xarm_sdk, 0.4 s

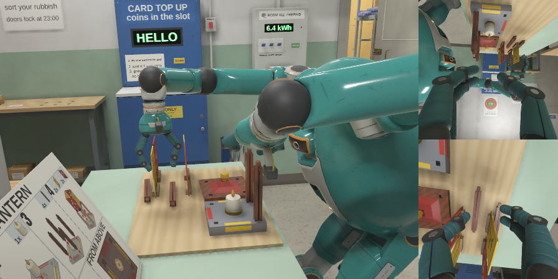R 568 -2 131, 0 7 -100, 98 21 1, 53, tips 0 -41 146, 12 28 147, -12 29 147. L 372 294 259, 2 -87 -50, 100 2 0, 31, tips 0 25 145, 12 -24 147, -12 -24 147. Base. Camera 512 952 464, -9 -96 -27, -99 10 -3
right.set_servo_cartesian([568.2, -2.0, 131.3, 179.2, -3.8, 102.4])
right.set_gripper_position(356)
right.move_thumb(0.0, -41.4, 145.6)
right.move_index(11.5, 28.3, 146.6)
right.move_middle(-11.5, 28.7, 146.7)
left.set_servo_cartesian([371.8, 293.6, 259.1, 179.5, 60.3, 90.9])
left.set_gripper_position(212)
left.move_thumb(0.0, 24.5, 145.1)
left.move_index(11.5, -24.1, 146.8)
left.move_middle(-11.5, -23.9, 146.7)
base.move(0.0, 0.0, 0.0)

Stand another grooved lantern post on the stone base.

right.set_servo_cartesian([530.8, 4.7, 65.0, 179.6, -0.1, 92.5])
right.set_gripper_position(265)
right.move_thumb(0.0, -31.1, 145.2)
right.move_index(11.5, 24.9, 146.6)
right.move_middle(-11.5, 24.1, 146.2)
left.set_servo_cartesian([372.0, 293.2, 259.2, 179.5, 60.3, 90.9])
left.set_gripper_position(211)
left.move_thumb(0.0, 24.3, 145.1)
left.move_index(11.5, -24.2, 146.8)
left.move_middle(-11.5, -23.8, 146.6)
